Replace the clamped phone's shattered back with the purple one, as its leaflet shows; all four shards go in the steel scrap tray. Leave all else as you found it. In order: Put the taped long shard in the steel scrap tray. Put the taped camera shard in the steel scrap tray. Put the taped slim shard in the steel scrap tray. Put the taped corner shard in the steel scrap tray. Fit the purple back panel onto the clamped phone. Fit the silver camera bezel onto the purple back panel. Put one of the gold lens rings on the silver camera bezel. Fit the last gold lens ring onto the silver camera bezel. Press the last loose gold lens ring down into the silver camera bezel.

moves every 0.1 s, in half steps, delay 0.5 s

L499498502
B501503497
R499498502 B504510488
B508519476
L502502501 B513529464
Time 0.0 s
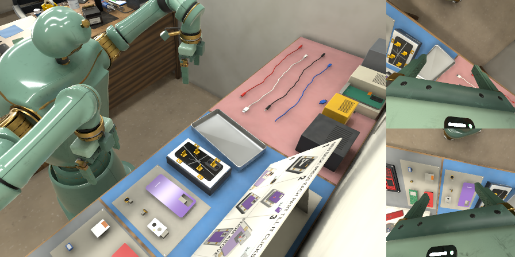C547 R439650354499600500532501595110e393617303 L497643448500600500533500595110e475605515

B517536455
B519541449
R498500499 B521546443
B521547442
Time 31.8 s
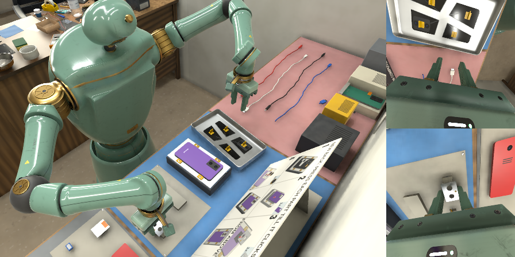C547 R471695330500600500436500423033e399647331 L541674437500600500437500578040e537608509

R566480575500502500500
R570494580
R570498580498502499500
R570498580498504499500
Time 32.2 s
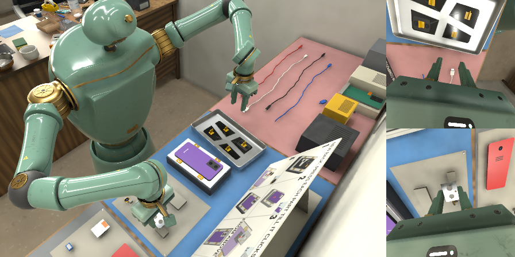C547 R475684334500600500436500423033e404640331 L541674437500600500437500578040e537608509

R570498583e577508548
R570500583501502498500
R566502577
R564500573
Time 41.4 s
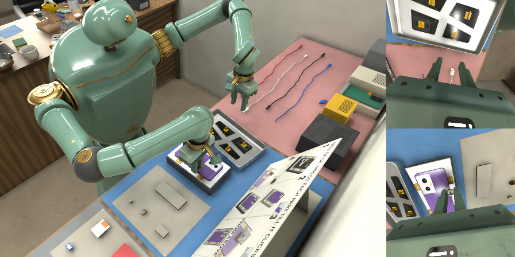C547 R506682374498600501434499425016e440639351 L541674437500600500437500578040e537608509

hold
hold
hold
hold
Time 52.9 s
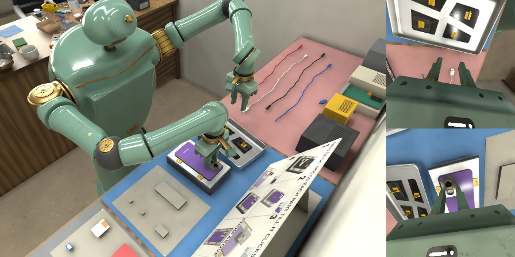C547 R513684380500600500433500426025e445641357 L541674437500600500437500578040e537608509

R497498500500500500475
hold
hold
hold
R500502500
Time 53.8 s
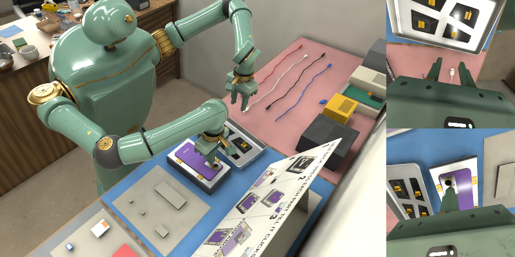C547 R513683380500600500433500426000e445640357 L541674437500600500437500578040e537608509

hold
hold
R499494502
R501486498
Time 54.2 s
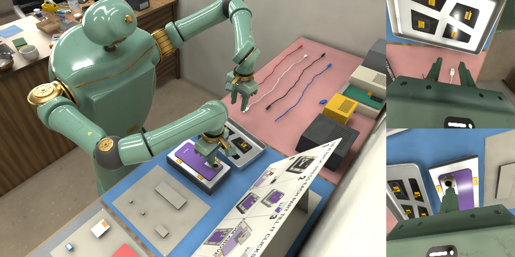C547 R513685380500600500433500426000e445641357 L541674437500600500437500578040e537608509

R514488485
R526494477
R519502482
R507508495
R500510500
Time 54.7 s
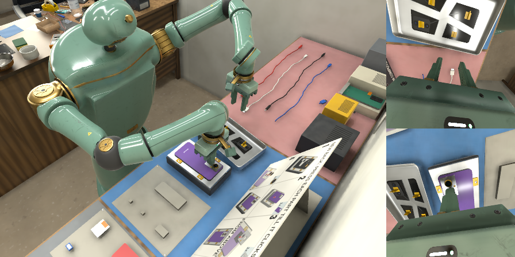C547 R513684380500600500433500426000e445640357 L541674437499600500437500578040e537608509

R499510502
hold
hold
R495492503
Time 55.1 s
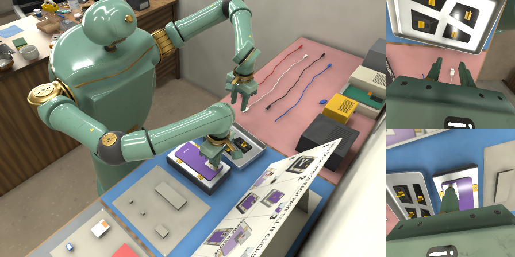C547 R517684377499600501433500426000e447639360 L541674437500600500437500578040e537608509

R489478507
R476466514
R464462523
R466468524
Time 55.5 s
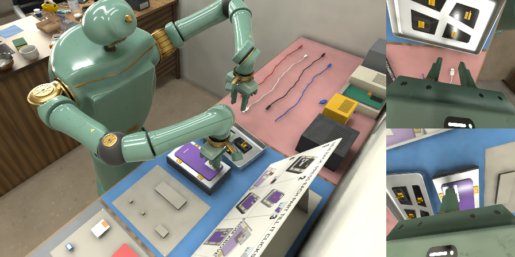C547 R517685377500600500433500426000e447640360 L541674437500600500437500578040e537608509

R474480517
R487490510
hold
R499498502
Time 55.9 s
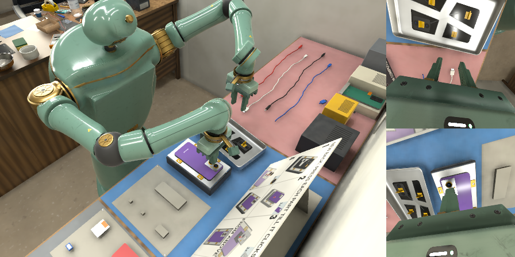C547 R512679380500600500433500426000e445637357 L541674437500600500437500578040e537608509

hold
R496496499500500500540
R484492498500500500540
R469484494500500500540
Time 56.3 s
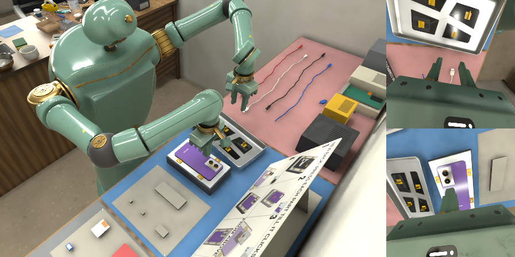C547 R509676382500600500433500426000e443636355 L541674437500600500437500578040e537608509

R449474488500498500540e466498466
R431468484500500500537
R425466482500500500500
R425464482
R440472486
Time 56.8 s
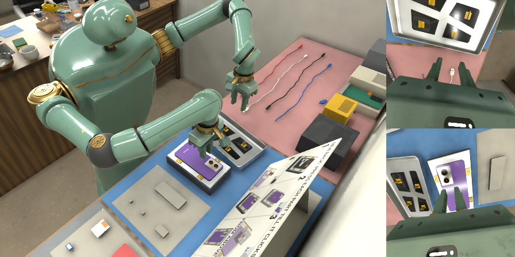C547 R507675382500600500433500426043e441635353 L541674437500600500437500578040e537608509

R461482492
R481490495
hold
hold
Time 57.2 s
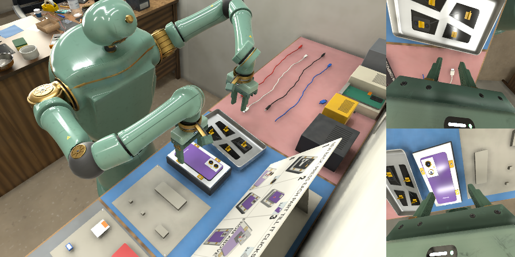C547 R492668378501600500433500426080e429633343 L541674437499600500437500578040e537608509

hold
hold
hold
hold
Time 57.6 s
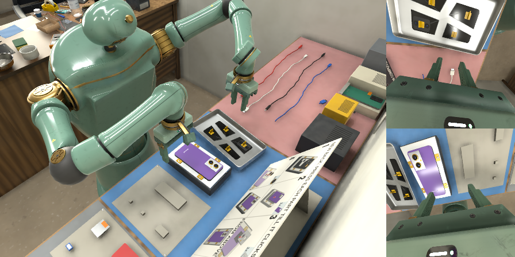C547 R485665376500600500433500426080e425632341 L541674437499600500437500578040e537608509

hold
hold
hold
hold
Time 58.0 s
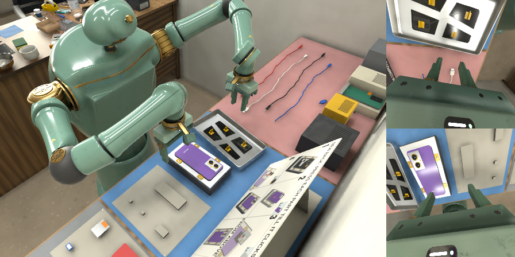C547 R485665376500600500433500426080e426632341 L541674437500600500437500578040e537608509

hold
hold
hold
hold
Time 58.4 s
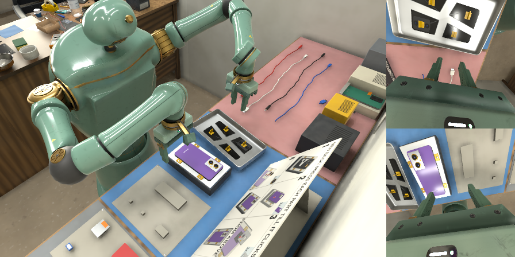C547 R485665376500600500433500426080e426632341 L541674437500600500437500578040e537608509

done
